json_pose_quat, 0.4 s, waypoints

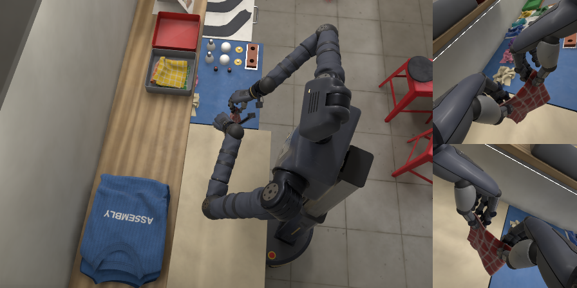R 394 -201 277, -2 23 -97, 97 25 4, 0, tips 18 42 123, 20 58 126, 4 56 125, -12 63 120, -28 53 109. L 404 -121 276, -6 -22 -97, -90 43 -4, 0, tips 18 -42 124, 22 -58 126, 4 -55 126, -12 -49 122, -27 -51 109. Base. Camera 140 578 1784, 16 -36 -92, -90 -44 1
{"right": {"position": [0.394, -0.201, 0.277], "rotation": [0.077, -0.608, -0.786, -0.085], "gripper": 0.000, "thumb": [0.018, 0.042, 0.123], "index": [0.020, 0.058, 0.126], "middle": [0.004, 0.056, 0.125], "ring": [-0.012, 0.063, 0.120], "little": [-0.028, 0.053, 0.109]}, "left": {"position": [0.404, -0.121, 0.276], "rotation": [0.086, 0.528, -0.841, 0.078], "gripper": 0.000, "thumb": [0.018, -0.042, 0.124], "index": [0.022, -0.058, 0.126], "middle": [0.004, -0.055, 0.126], "ring": [-0.012, -0.049, 0.122], "little": [-0.027, -0.051, 0.109]}, "base": [0.000, 0.000, 0.000]}

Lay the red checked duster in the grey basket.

{"right": {"position": [0.412, -0.223, 0.321], "rotation": [0.078, -0.548, -0.829, -0.082], "thumb": [0.017, 0.059, 0.116], "index": [0.020, 0.046, 0.122], "middle": [0.004, 0.050, 0.123], "little": [-0.027, 0.053, 0.109]}, "left": {"position": [0.410, -0.141, 0.321], "rotation": [0.077, 0.579, -0.807, 0.086], "thumb": [0.016, -0.050, 0.121], "index": [0.021, -0.048, 0.124], "middle": [0.004, -0.050, 0.124], "little": [-0.027, -0.050, 0.109]}}
